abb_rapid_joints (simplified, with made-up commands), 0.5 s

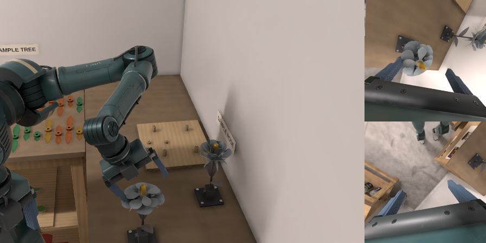R joints 127 41 -99 107 -59 97 -114, 387 -154 1241, 0 0 -100, 0 100 0, 110. L joints 107 42 -100 121 -101 101 -145, 433 208 1120, 31 35 -88, 59 66 47, 110. Torso joints 484. Base. Camera 825 -409 1800, -36 75 -55, 88 47 6
T_ROB_R: MoveAbsJ [126.5,40.9,-98.8,107.2,-59.3,96.7,-114.1], v10, fine, tool0;
T_ROB_R: g_MoveTo 110.0;
T_ROB_L: MoveAbsJ [107.1,42.1,-100.4,121.0,-101.3,101.1,-145.5], v10, fine, tool0;
T_ROB_L: g_MoveTo 110.0;
Set_torso [484.2];
Set_base [0.0,0.0,0.0];

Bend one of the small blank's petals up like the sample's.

T_ROB_R: MoveAbsJ [126.4,40.6,-98.9,106.9,-59.4,96.7,-114.1], v10, fine, tool0;
T_ROB_L: MoveAbsJ [110.5,43.9,-99.8,118.5,-99.6,102.0,-150.5], v80, fine, tool0;
Set_base [0.1,0.1,0.0];
